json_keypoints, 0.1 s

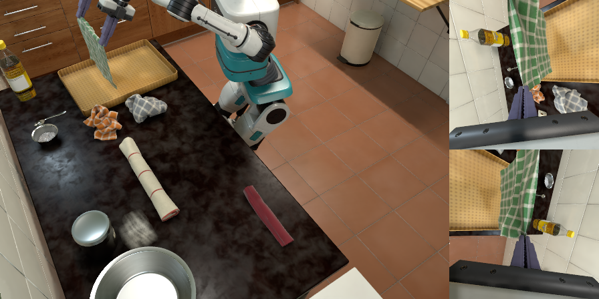R 681 -242 1045, 55 20 -81, 76 28 59, 3. L 599 -17 1044, 55 20 -81, -76 -28 -59, 2. Base. Camera 474 1324 1897, -17 -62 -77, -97 26 0
{"right": {"points": [614.5, -266.0, 1141.9, 672.0, -245.0, 1038.0, 689.2, -238.6, 1051.3]}, "left": {"points": [532.7, -40.7, 1141.6, 590.4, -20.0, 1037.9, 607.4, -13.7, 1051.0]}, "base": [0.0, 0.0, 0.000]}

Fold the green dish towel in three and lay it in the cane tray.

{"right": {"points": [614.5, -266.3, 1142.2, 672.8, -245.1, 1039.0, 688.4, -239.3, 1051.0]}, "left": {"points": [532.5, -40.7, 1141.7, 591.1, -19.5, 1038.6, 606.3, -13.9, 1050.4]}}
